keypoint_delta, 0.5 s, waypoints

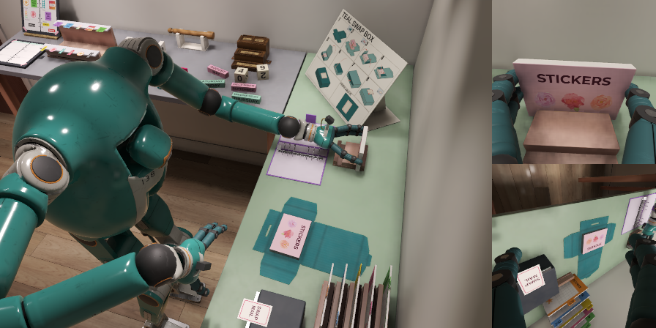R -120 811 473, 29 81 51, 23 -58 79, 126, tips 0 -75 146, 12 74 147, -12 74 147. L 318 928 937, 95 14 -28, -29 1 -96, 124, tips 0 71 147, 12 -71 147, -12 -70 147. Base. Camera 989, -4 73 69, 100 5 0

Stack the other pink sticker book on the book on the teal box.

R500500500i500500500m500500500 L489422503495536516489534487t500484504i500513504m500512504 B500500500
